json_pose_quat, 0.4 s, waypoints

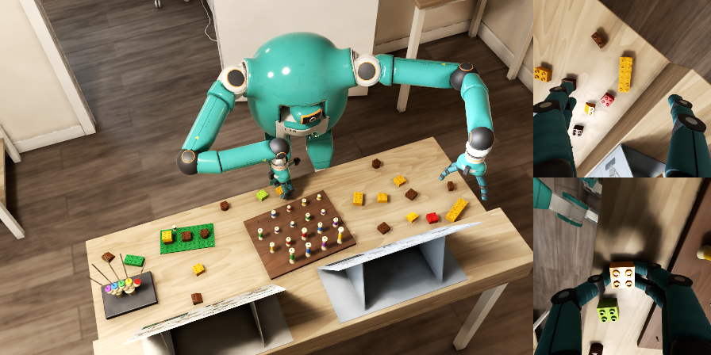R 331 -103 777, 0 -1 -100, 86 52 0, 25, tips 0 -21 144, 12 22 146, -12 21 146. L 483 498 908, 0 0 -100, 70 71 1, 126, tips 0 75 145, 12 -74 147, -12 -74 147. Base. Camera 1487 -147 2362, -61 0 -79, 8 100 -6
{"right": {"position": [0.331, -0.103, 0.777], "rotation": [0.003, 0.491, 0.871, -0.004], "gripper": 0.025, "thumb": [0.000, -0.021, 0.144], "index": [0.012, 0.022, 0.146], "middle": [-0.012, 0.021, 0.146]}, "left": {"position": [0.483, 0.498, 0.908], "rotation": [0.000, 0.378, 0.926, 0.003], "gripper": 0.126, "thumb": [0.000, 0.075, 0.145], "index": [0.012, -0.074, 0.147], "middle": [-0.012, -0.074, 0.147]}, "base": [0.000, 0.000, 0.000]}

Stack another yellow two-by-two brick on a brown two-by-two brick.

{"right": {"position": [0.344, -0.129, 0.817], "rotation": [0.003, 0.507, 0.862, -0.004], "gripper": 0.010, "thumb": [0.000, 0.007, 0.130], "index": [0.012, -0.002, 0.137], "middle": [-0.012, -0.004, 0.136]}}
